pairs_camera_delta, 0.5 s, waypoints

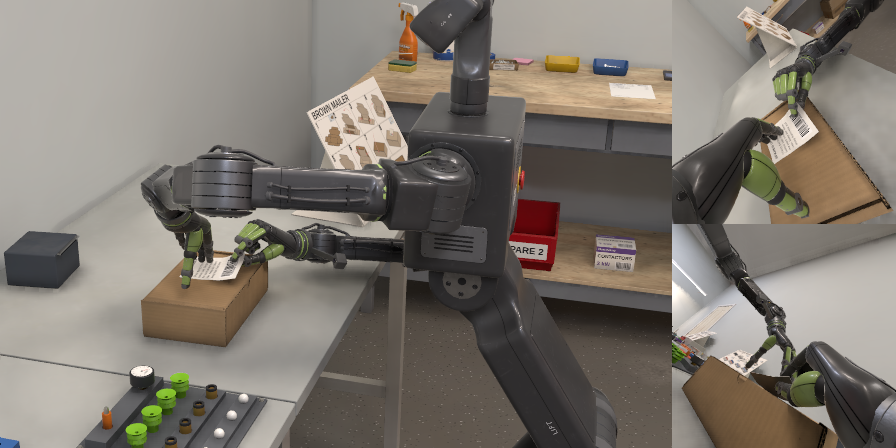R -190 72 1897, -72 54 -44, -25 -79 -56, 0, tips 15 46 123, 16 58 125, 7 45 65, -10 42 58, -21 41 52. L -260 84 1825, -3 93 37, -20 36 -91, 96, tips 15 13 123, 21 -106 124, 4 -106 125, -12 -107 122, -28 -104 102. Base. Camera 1704, 1 -93 -36

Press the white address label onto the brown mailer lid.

R: position x=+0 y=+0 z=-1 rotation rx=+0.1 ry=-0.1 rz=+0.0 thumb thumb_x=+0 thumb_y=+3 thumb_z=-1 index index_x=+0 index_y=-4 index_z=-1 middle middle_x=+0 middle_y=+0 middle_z=-1 ring ring_x=+0 ring_y=+0 ring_z=+0 little little_x=+0 little_y=+0 little_z=+0 | L: position x=+0 y=+24 z=+8 rotation rx=+0.2 ry=-0.1 rz=+0.1 thumb thumb_x=+0 thumb_y=+0 thumb_z=+0 index index_x=+0 index_y=+0 index_z=+0 middle middle_x=+0 middle_y=+0 middle_z=+0 ring ring_x=+0 ring_y=+0 ring_z=+0 little little_x=+0 little_y=-1 little_z=+0 | base forward=+0 left=+0 turn_left=+0.0
